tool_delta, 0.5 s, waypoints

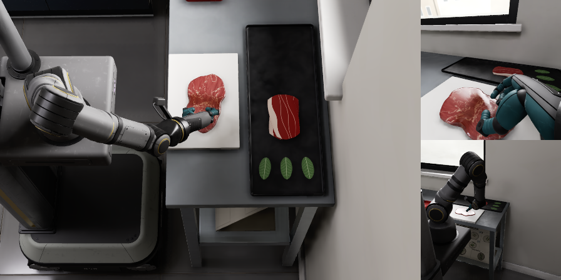R -54 1654 758, 1 72 70, 100 0 -1, 16, tips 13 19 90, 14 58 91, 5 37 63. Base. Camera 1707, -2 93 38, 100 2 0

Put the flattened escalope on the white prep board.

R493501536501500499498t501503500i500500501m500500500 B500500500
